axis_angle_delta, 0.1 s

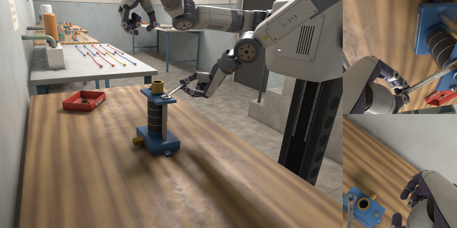R 683 -117 1071, -21 20 -96, 98 4 -21, 14, tips 17 26 107, 17 67 108, 6 43 74, -10 41 66, -22 39 59. L 563 -75 922, 47 -87 -12, 16 -5 99, 0, tips 17 -39 124, 26 -51 125, 9 -52 125, -10 -43 56, -22 -42 50. Base. Camera 1021 542 1136, -51 -77 -38, -84 55 3

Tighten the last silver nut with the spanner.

right position: 0.0 0.0 0.0; gripper: 1.4; thumb: 0.0 0.0 0.0; index: 0.0 0.0 0.0; middle: 0.0 0.0 0.0; ring: 0.0 0.0 0.0; little: 0.1 0.0 0.0
left position: 0.2 0.4 0.0; rotation: 0.29 -0.84 -0.45 0.1; thumb: 0.4 -2.9 -1.5; index: -0.7 1.6 -0.7; middle: -0.4 1.4 -0.8; ring: 0.0 0.1 0.0; little: 0.0 0.0 0.0
base: 0.0 0.0 0.0
